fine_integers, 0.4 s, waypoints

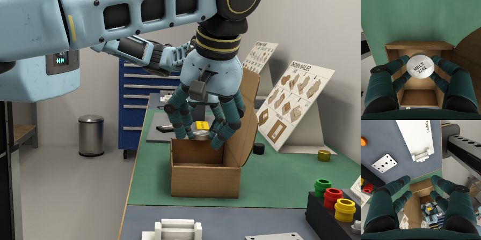R 444 -276 212, -10 37 -92, -97 16 17, 39, tips 18 -28 131, 19 28 131, -19 28 131, -19 -27 132. L 432 134 99, 0 0 -100, 99 13 0, 41, tips 19 28 130, 19 -30 131, -19 -27 131, -19 25 131. Base. Camera 458 -860 357, -8 97 -22, 99 9 4
44395,-27603,21156,-18655,22633,5403,3924,1841,-2788,13127,1857,2756,13133,-1857,2765,13130,-1857,-2725,13152,43229,13417,9938,-20667,-23630,-10,4107,1897,2773,13035,1857,-2954,13083,-1857,-2664,13084,-1857,2503,13053,0,0,0

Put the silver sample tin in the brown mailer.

44365,-27578,21162,-18654,22634,5405,3918,1841,-2806,13124,1857,2767,13127,-1857,2774,13124,-1857,-2734,13147,43140,11720,3613,-20700,-23659,59,2612,1853,1587,12774,1857,-955,12593,-1857,-706,12489,-1857,625,12481,3,-3,-3
